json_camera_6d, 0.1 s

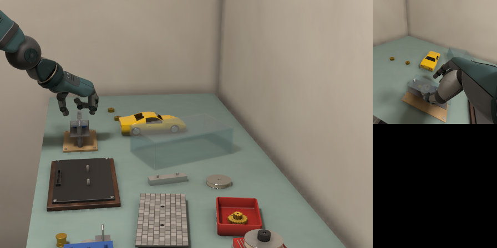R -270 -33 1392, -11 67 73, 98 -4 18, 32, tips 15 14 125, 15 79 126, 7 44 74. Base. Camera 512, 3 -95 -32
{"arm": {"position": [-0.270, -0.033, 1.392], "rotation": [-0.148, -0.738, 0.658, 0.983, -0.038, 0.178], "gripper": 0.032, "thumb": [0.015, 0.014, 0.125], "index": [0.015, 0.079, 0.126], "middle": [0.007, 0.044, 0.074]}, "base": [0.000, 0.000, 0.000]}

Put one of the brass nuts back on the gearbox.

{"arm": {"position": [-0.270, -0.037, 1.391], "rotation": [-0.148, -0.738, 0.658, 0.983, -0.038, 0.178], "gripper": 0.022, "thumb": [0.015, 0.025, 0.125], "index": [0.015, 0.068, 0.126], "middle": [0.007, 0.044, 0.073]}, "base": [0.000, 0.000, 0.000]}
